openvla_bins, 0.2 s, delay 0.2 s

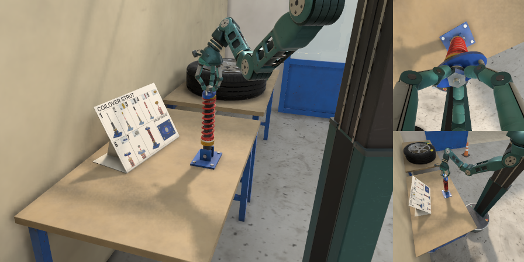R 55 -184 1403, -2 91 41, 97 -9 25, 27, tips 0 -22 153, 16 10 153, -21 12 154. Base. Camera 1450, 2 -91 -41

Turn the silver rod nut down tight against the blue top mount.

128 128 128 127 204 163 13 128 122 130 131 130 130 121 132 131 128 128 128
